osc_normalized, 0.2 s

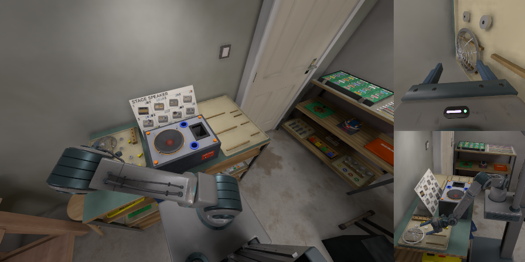R 603 457 929, 90 18 -41, -40 -9 -91, 84. Base. Camera -7 118 1599, 58 -27 -77, -42 -91 0

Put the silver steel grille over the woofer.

[0.003, 0.005, -0.004, 0.000, 0.000, 0.000, -0.53, 0.000, 0.000, 0.000]
